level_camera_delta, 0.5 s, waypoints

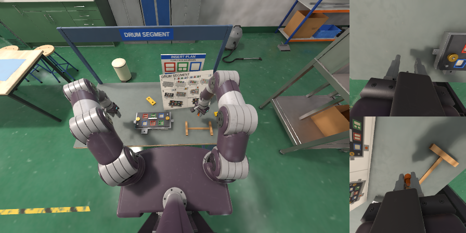R 194 793 459, 0 100 0, 67 0 -75, 18. L -446 776 438, 0 100 0, 99 0 -13, 40. Base. Camera 882, 0 88 48, 100 0 0

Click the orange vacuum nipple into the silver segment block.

R310500449500456500482 L500500500 B500500500
